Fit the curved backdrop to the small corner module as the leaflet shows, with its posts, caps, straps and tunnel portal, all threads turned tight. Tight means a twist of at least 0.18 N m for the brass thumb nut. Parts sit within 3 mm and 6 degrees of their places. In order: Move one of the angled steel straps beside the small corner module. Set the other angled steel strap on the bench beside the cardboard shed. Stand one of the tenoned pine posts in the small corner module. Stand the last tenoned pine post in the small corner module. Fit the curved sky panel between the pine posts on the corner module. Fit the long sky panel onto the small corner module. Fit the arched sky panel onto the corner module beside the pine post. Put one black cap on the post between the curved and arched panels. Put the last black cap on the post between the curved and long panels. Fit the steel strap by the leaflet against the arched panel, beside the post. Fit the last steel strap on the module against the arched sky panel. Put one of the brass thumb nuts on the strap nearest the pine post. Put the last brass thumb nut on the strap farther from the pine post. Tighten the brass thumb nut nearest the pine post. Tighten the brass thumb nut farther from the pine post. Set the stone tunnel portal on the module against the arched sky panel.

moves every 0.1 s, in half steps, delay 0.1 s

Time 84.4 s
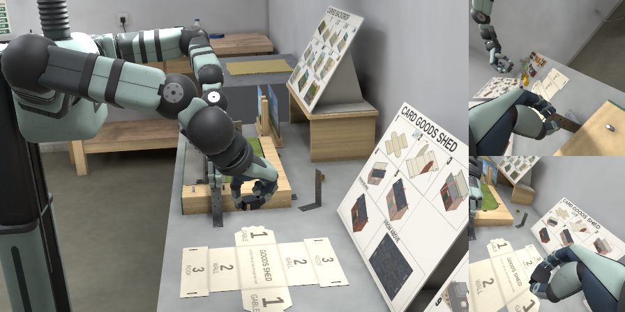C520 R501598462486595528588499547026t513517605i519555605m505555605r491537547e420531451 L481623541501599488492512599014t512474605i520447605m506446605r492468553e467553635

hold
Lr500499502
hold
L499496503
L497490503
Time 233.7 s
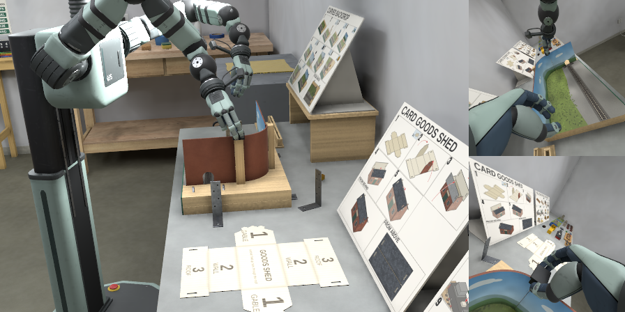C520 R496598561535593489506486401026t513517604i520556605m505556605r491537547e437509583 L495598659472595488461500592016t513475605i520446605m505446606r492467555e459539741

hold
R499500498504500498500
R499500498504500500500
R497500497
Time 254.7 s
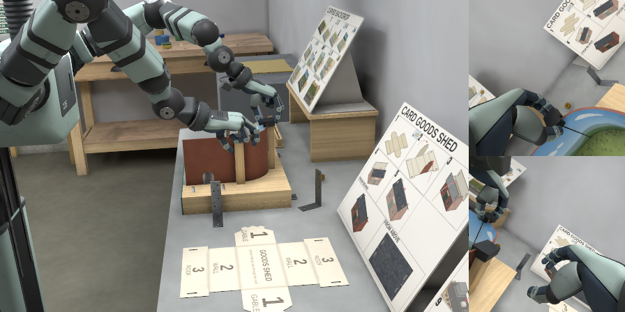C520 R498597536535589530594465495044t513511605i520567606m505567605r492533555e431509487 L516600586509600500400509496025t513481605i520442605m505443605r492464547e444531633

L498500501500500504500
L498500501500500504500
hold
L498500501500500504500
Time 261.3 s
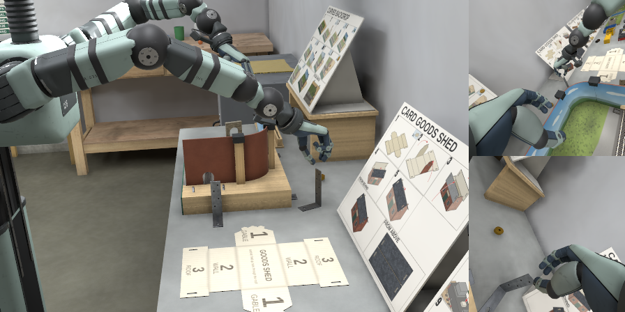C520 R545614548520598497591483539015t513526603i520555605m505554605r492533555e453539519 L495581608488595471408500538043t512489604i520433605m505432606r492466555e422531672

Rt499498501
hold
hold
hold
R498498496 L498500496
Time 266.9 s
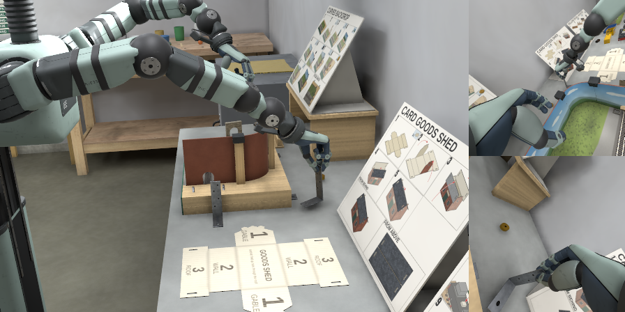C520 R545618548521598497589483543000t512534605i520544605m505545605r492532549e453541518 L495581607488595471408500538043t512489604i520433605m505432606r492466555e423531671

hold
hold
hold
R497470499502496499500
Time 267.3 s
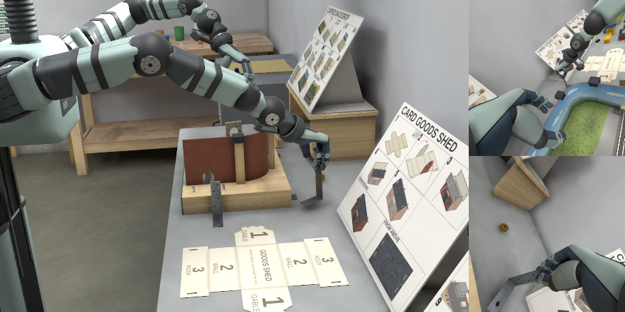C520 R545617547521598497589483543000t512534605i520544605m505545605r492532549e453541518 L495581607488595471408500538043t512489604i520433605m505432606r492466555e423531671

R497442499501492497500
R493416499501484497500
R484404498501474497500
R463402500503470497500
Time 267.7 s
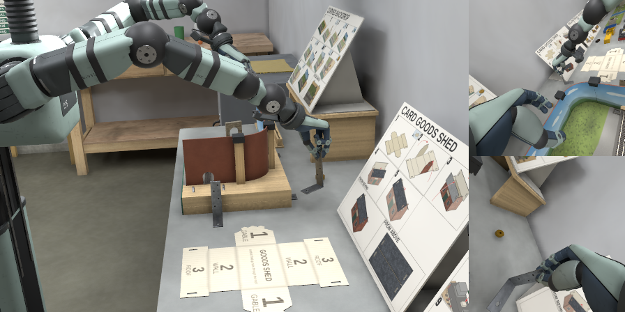C520 R544604548522597500584481551000t512534605i520544605m505545605r492532549e450530514 L495581607488595471408500538043t512489604i520433605m505432606r492466555e423531671

R439414504503470497500e467432455
R419428507503470497500
R409442509505470496500
R402446510505472496500
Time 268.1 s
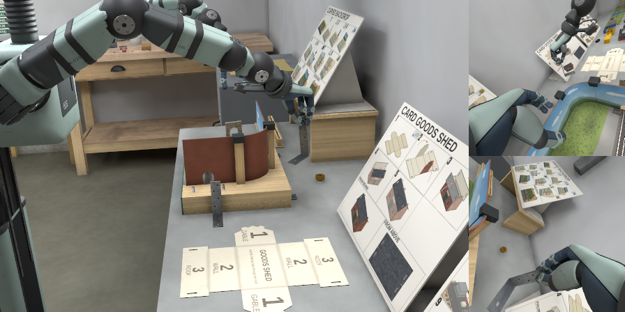C520 R530586550524597508569477569000t512534605i520544605m505545605r492532549e441514504 L495581607488595471408500538043t512489604i520433605m505432606r492466555e423531671

R402450510504472498500
R403450512504472498500
R403450512504472498500
R402454510504470498500
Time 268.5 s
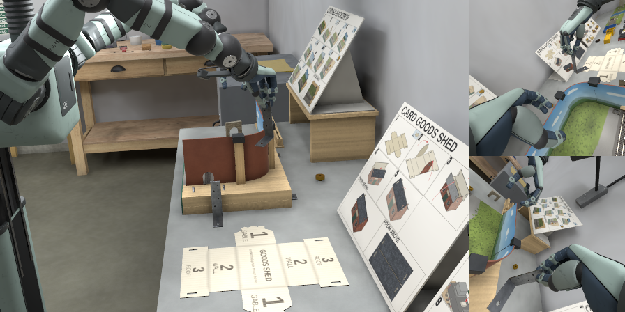C520 R509575553524596516552473581000t512534605i520544605m505545605r492532549e428502496 L495581607488595471408500538043t512489604i520433605m505432606r492466555e423531671

R406462508504468498500
R419492507504466500500
R435528505506464500500
R462568503506466500500
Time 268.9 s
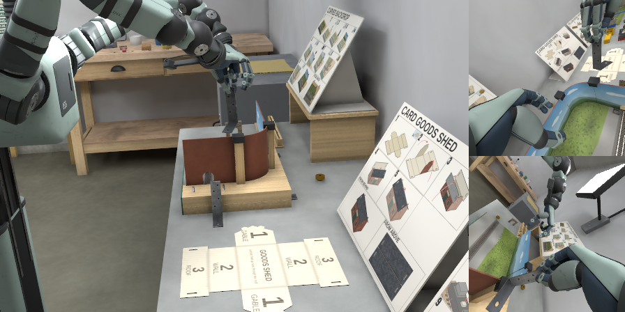C520 R489571556521595525530469590000t512534605i520544605m505545605r492532549e423500489 L495580607488595471408500538043t512489604i520433605m505432606r492466555e423531671

R485594500504468500500
R495604498504470500500
R497596499504474500500
R497572499504484498500
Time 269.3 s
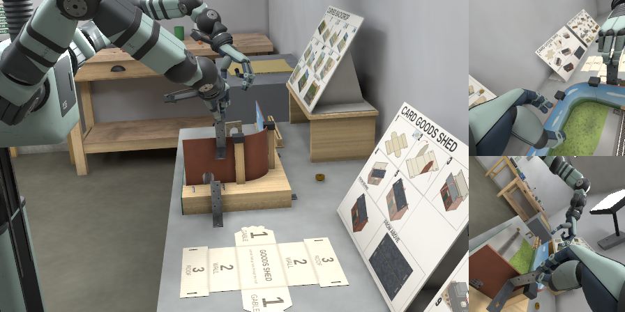C520 R486591556514594533508466594000t512534605i520544605m505545605r492532549e436514489 L496581607488595471408500538043t512489604i520433605m505432606r492466555e423531671

R496546500502492499500
R495526498
R496514500
R500506500
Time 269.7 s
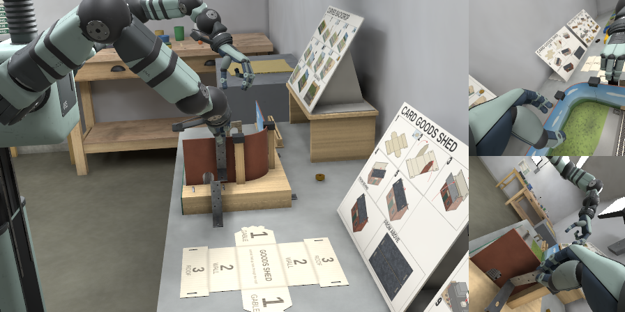C520 R486601556512593534502465594000t512534605i520544605m505545605r492532549e440519489 L495581607488595471408500538043t512489604i520433605m505432606r492466555e423531671

R500502500
R497500499
hold
hold
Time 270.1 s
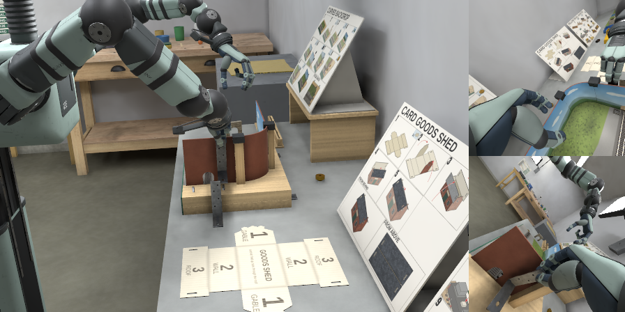C520 R486602556512593534502465594000t512534605i520544605m505545605r492532549e441520489 L496581607488595471408500538043t512489604i520433605m505432606r492466555e423531671

hold
hold
hold
hold
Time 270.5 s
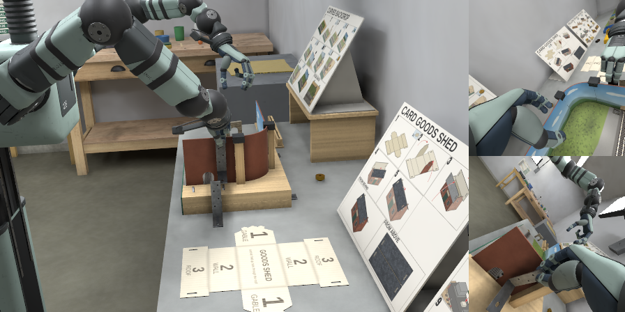C520 R486602556512593534502465594000t512534605i520544605m505545605r492532549e441520489 L495581607488595471408500538043t512489604i520433605m505432606r492466555e423531671

hold
hold
R498500501
hold
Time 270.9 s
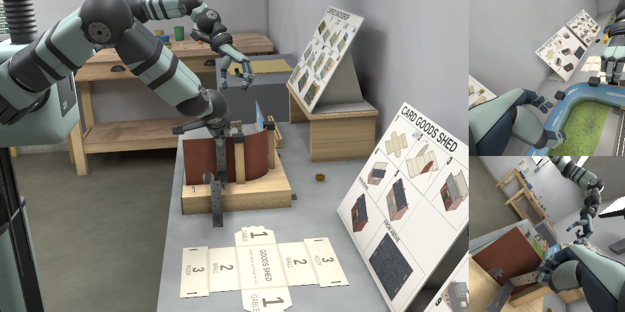C520 R486602556512593534502465594000t512534605i520544605m505545605r492532549e441520489 L495581607488595471408500538043t512489604i520433605m505432606r492466555e423531671

hold
hold
R497506499499498498500
R496514500
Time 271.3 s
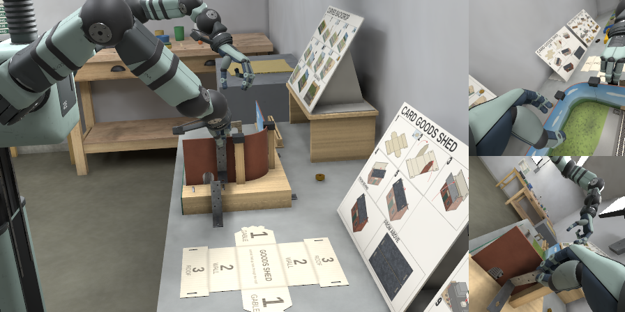C520 R486602556512593534502465594000t512534605i520544605m505545605r492532549e441520490 L495581607488595471408500538043t512489604i520433605m505432606r492466555e423531671

R497516499
R497514499
R497514499
R497516499
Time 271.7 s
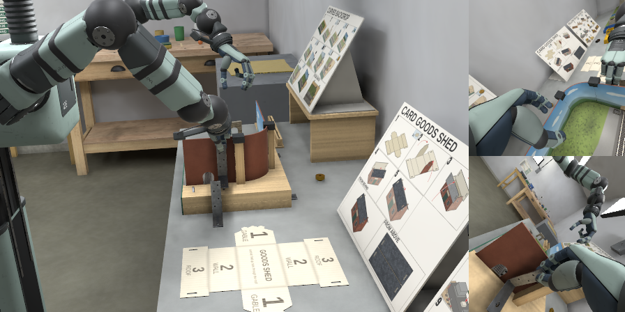C520 R486605556513593534501465594000t512534604i520544606m505545605r492532549e442522490 L495581607488595471408500538043t512489604i520433605m505432606r492466555e423531671

R497514497500500500500
R498510496
hold
hold
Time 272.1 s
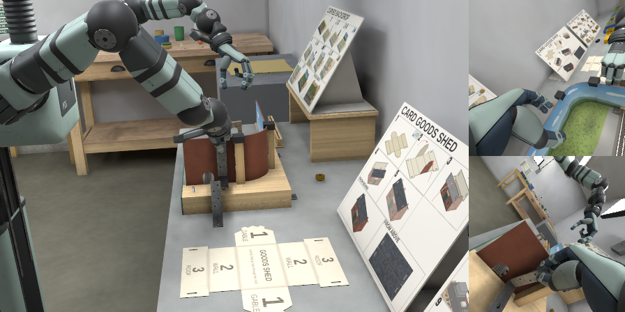C520 R486607557513593535501465594000t512535604i520545606m505546605r492532549e443523490 L495581607488595471408500538043t512489604i520433605m505432606r492466555e423531671

R496498495498500501500
R496490495
R497486499
R498482501
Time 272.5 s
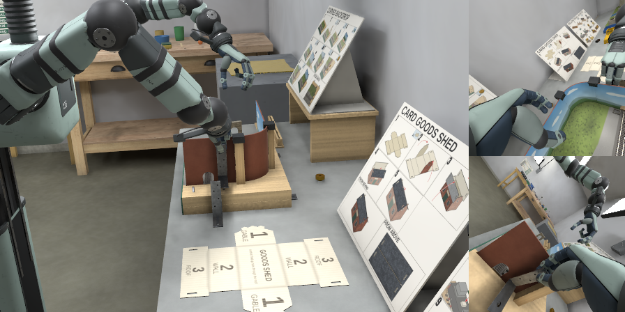C520 R486606556513593534501466594000t512535604i520545606m505546605r492532549e442522490 L496581607488595471408500538043t512489604i520433605m505432606r492466555e423531671

R496486500
R496490500
hold
hold
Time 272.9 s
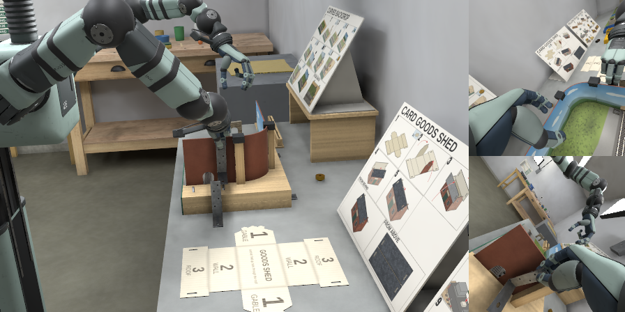C520 R486603556513593534501466594000t512535604i520545606m505546605r492532549e441520490 L495581607488595471408500538043t512489604i520433605m505432606r492466555e423531671

R499498498
hold
hold
R497500499503500501500
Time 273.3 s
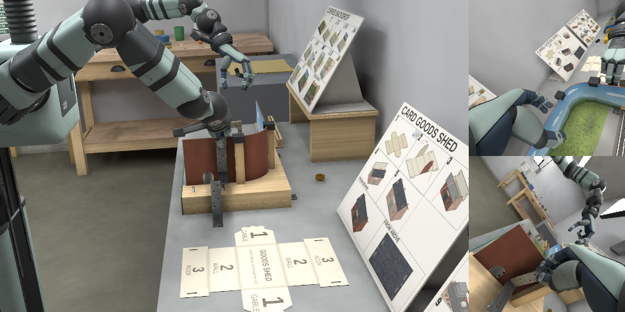C520 R486603556513593534501465594000t512535604i520545606m505546605r492532549e441521490 L495581607488595471408500538043t512489604i520433605m505432606r492466555e423531671

R497504499
R497508499503502501500
R497510499
R497512499
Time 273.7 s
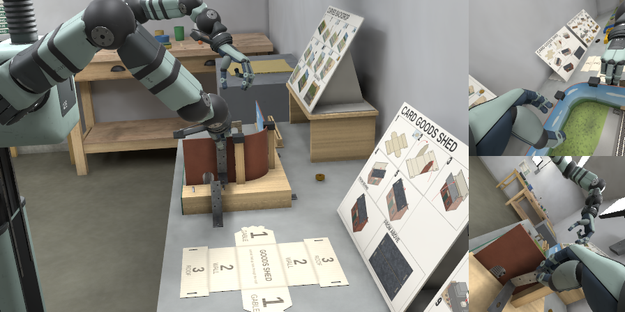C520 R486605556512593536502464593000t512535604i520545606m505546605r492532549e442522489 L495581607488595471408500538043t512489604i520433605m505432606r492466555e423531671

R497512499
R497510499
R497512499
hold
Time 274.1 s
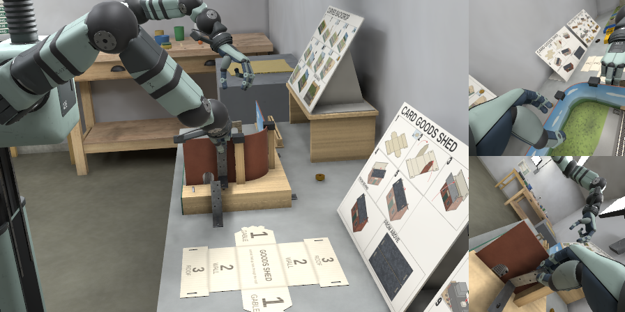C520 R486606556512592536502463593000t512535604i520545606m505546605r492532549e443524489 L495581607488595471408500538043t512489604i520433605m505432606r492466555e423531671

hold
R498510494
hold
R498508494
R498500494
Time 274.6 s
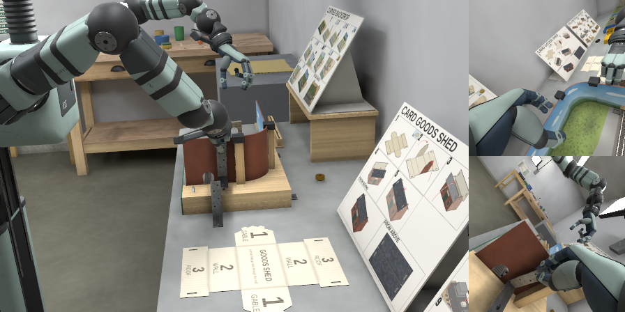C520 R486607557512592536502463593000t512536604i520545606m505547606r492532549e443524489 L495581607488595471408500538043t512489604i520433605m505432606r492466555e423531671

R498492494
R498486496
R497484499
R496486500
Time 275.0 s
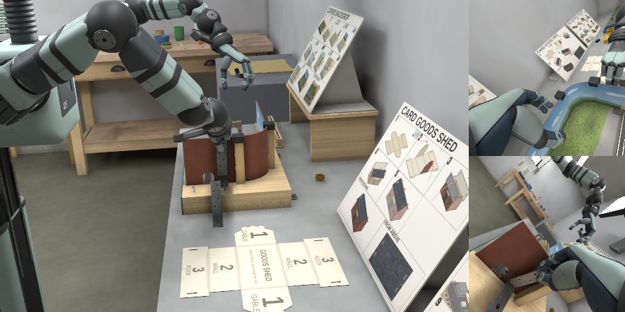C520 R486605556512593536502464593000t512535604i520545606m505546606r492532549e442522489 L496581607488595471408500538043t512489604i520433605m505432606r492466555e423531671

R497490499
R497494499
hold
hold
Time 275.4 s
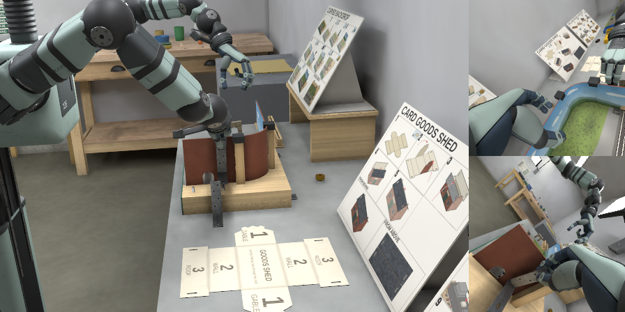C520 R486604556512593536502464593000t512535604i520545606m505546606r492532549e442521489 L495581607488595471408500538043t512489604i520433605m505432606r492466555e423531671

hold
hold
R497500499503500501500
R497504497504500500500
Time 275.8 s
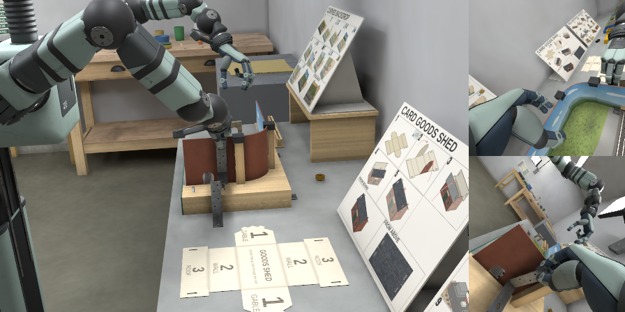C520 R486604556512593536502464593000t512535604i520545606m505546606r492532549e442522489 L495581607488595471408500538043t512489604i520433605m505432606r492466555e423531671

R497508497504500498500
R497512497
R497512499502500499500
R497510499
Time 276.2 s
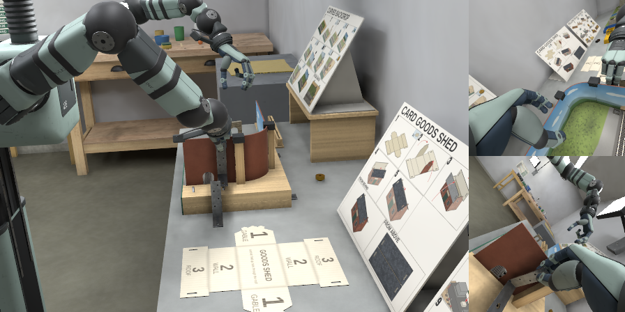C520 R486606556512592538502462592000t512535604i520545606m505546606r492532549e443524488 L495581607488595471408500538043t512489604i520433605m505432606r492466555e423531671

R496510500
R497514499
hold
hold
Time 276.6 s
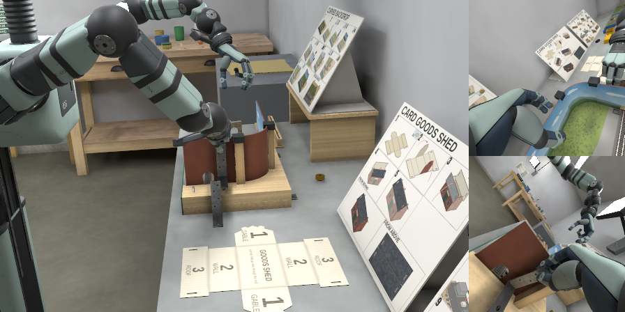C520 R486607557513591539501460592000t512536604i520545606m505547606r492532549e443525488 L495581608488595471408500538043t512489604i520433605m505432606r492466555e423531671

hold
R498502494
R498492494
R498488494e495496493
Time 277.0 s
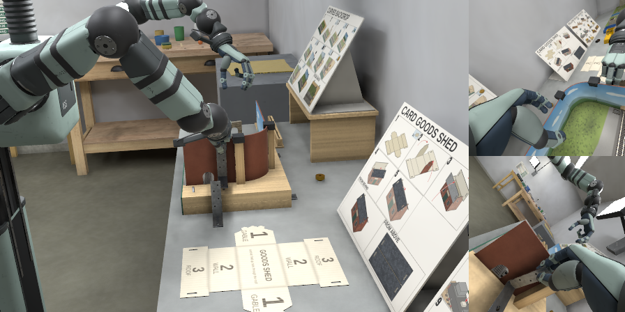C520 R486607556512591539502461592000t512536604i520545606m505547606r492532549e443525488 L495581607488595471408500538043t512489604i520433605m505432606r492466555e423531671

R497484497e495496493
R496486500e497496497
R496490500
hold
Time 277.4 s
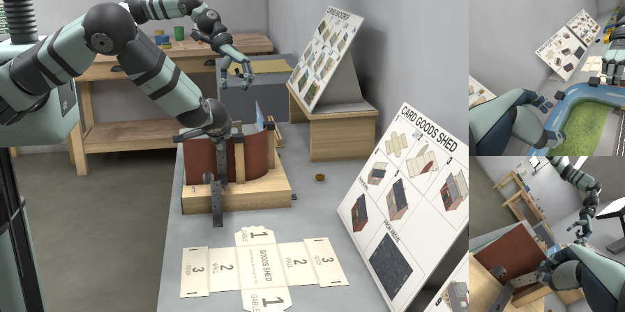C520 R486604556512592538502461592000t512535604i520545606m505546606r492532549e442523487 L495581607488595471408500538043t512489604i520433605m505432606r492466555e423531671

hold
R500498500
hold
hold
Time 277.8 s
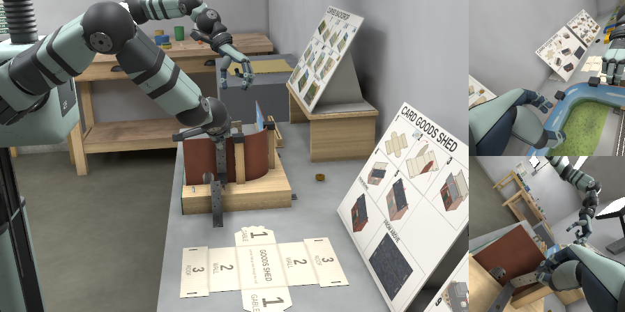C520 R486604556512592538502461592000t512535604i520545606m505546606r492532549e442523487 L495581607488595471408500538043t512489604i520433605m505432606r492466555e423531671

hold
R496500502502500499500
R497504503504500500500
R496508502
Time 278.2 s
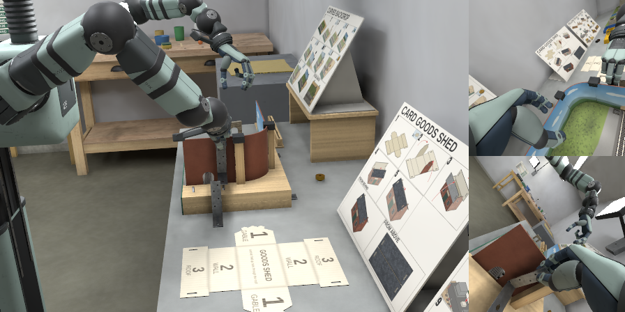C520 R486604556512591539502460592000t512535604i520545606m505546606r492532549e442524487 L495581607488595471408500538043t512489604i520433605m505432606r492466555e423531671

R497510499
R497510499
R498510501
R498512501
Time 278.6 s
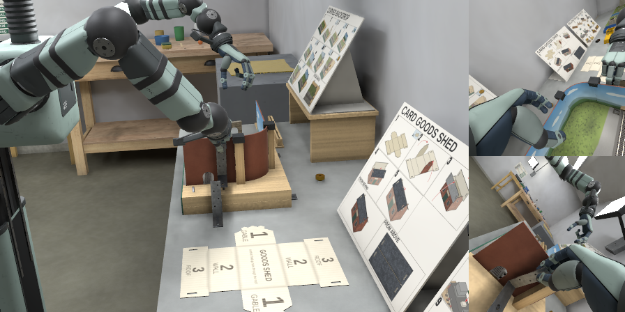C520 R486607556512591540502459591000t512536604i520545606m505547606r492532549e443526487 L495581607488595471408500538043t512489604i520433605m505432606r492466555e423531671

R497514499
hold
hold
hold
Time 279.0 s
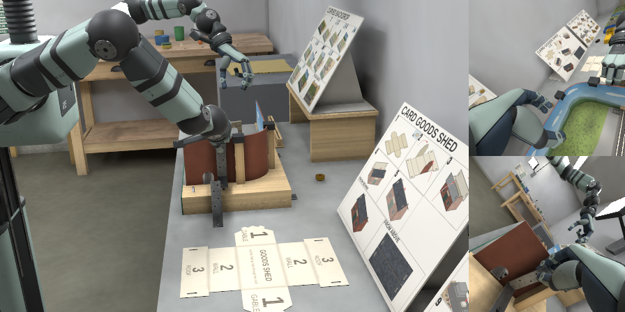C520 R486607557513590541501459591000t512537604i520546606m505547606r492532549e444527487 L495581608488595471408500538043t512489604i520433605m505432606r492466555e423531671

R498500494
R497492493
R498488494
R497484499
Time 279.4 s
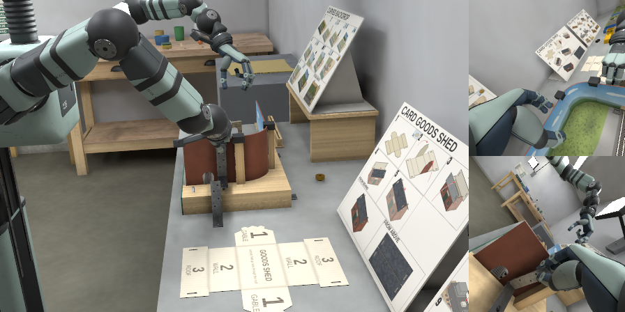C520 R486607556512591540502459591000t512536604i520545606m505547606r492532549e443526487 L496581607488595471408500538043t512489604i520433605m505432606r492466555e423531671

R496486502
R496490500
R497494499
hold
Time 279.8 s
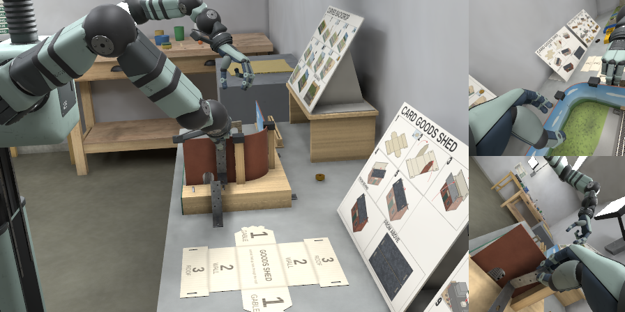C520 R486604556512591540502459591000t512536604i520545606m505547606r492532549e442524487 L495581607488595471408500538043t512489604i520433605m505432606r492466555e423531671

hold
hold
hold
R497500499502500499500
R499504498504500498500
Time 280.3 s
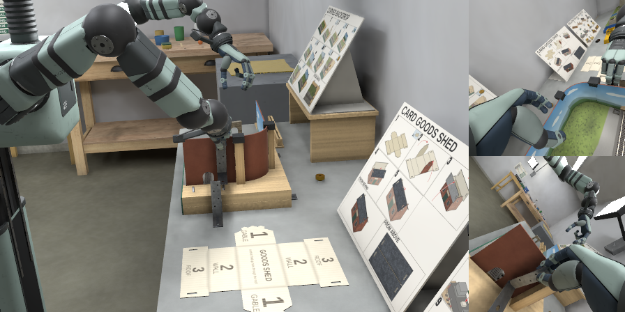C520 R486604556512591541502459591000t512536604i520545606m505547606r492532549e442525486 L495581607488595471408500538043t512489604i520433605m505432606r492466555e423531671

R499506498504500498500
R499508498
R497510499
R497512499
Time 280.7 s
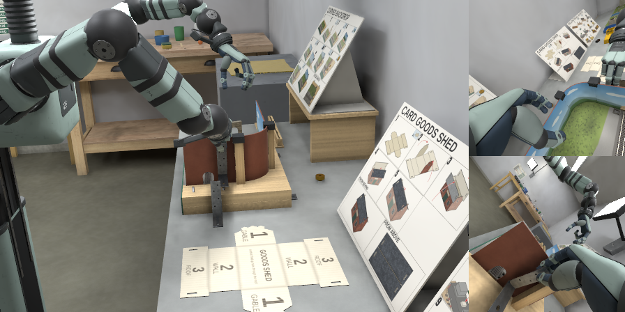C520 R486607556513590542502457590000t512536604i520545606m505547606r492532549e443527486 L495581607488595471408500538043t512489604i520433605m505432606r492466555e423531671

R497512499
R497514499
hold
hold
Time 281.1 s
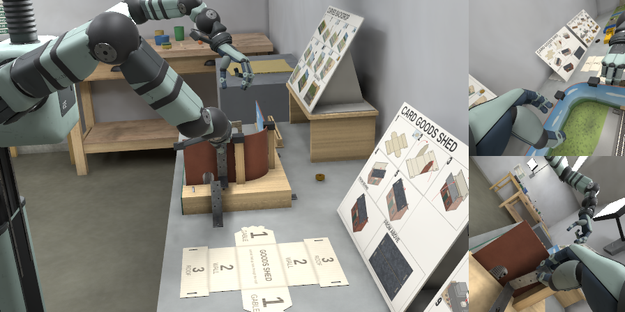C520 R486607557513589543501457590000t512537604i520546606m505547606r492532549e444528486 L495581608488595471408500538043t512489604i520433605m505432606r492466555e423531671

hold
hold
R498502494
R498494494
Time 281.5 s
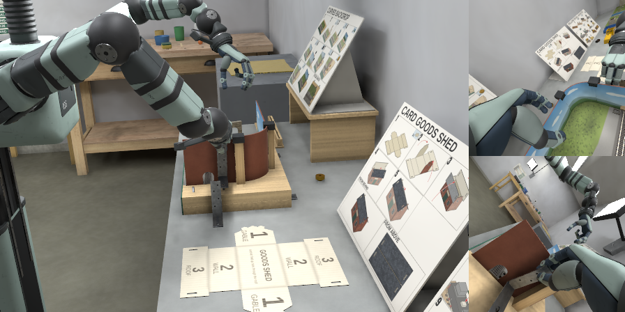C520 R486607557513590542501457590000t512537604i520546606m505547606r492532549e444528486 L495581607488595471408500538043t512489604i520433605m505432606r492466555e423531671

R496488495
R497484497
R497486499
R496492502
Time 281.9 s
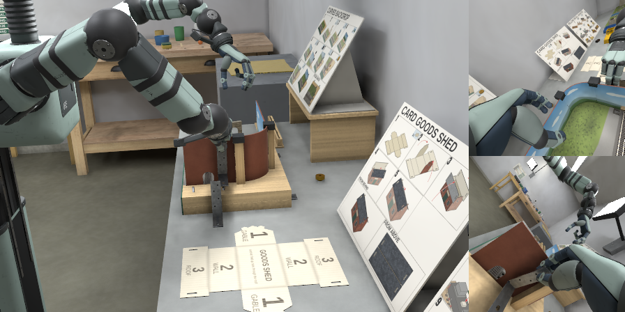C520 R486605556513590542502458591000t512536604i520545606m505547606r492532549e443526486 L495581607488595471408500538043t512489604i520433605m505432606r492466555e423531671

R498494501
hold
hold
R497498499
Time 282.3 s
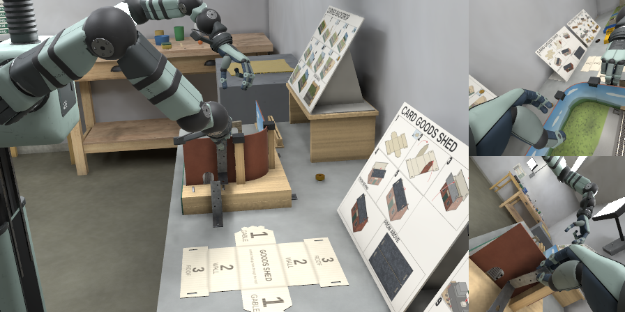C520 R486605556513590542502458591000t512536604i520545606m505547606r492532549e442526486 L495581607488595471408500538043t512489604i520433605m505432606r492466555e423531671

hold
hold
R493502499502502499500
R491508499504504498500
R493512499
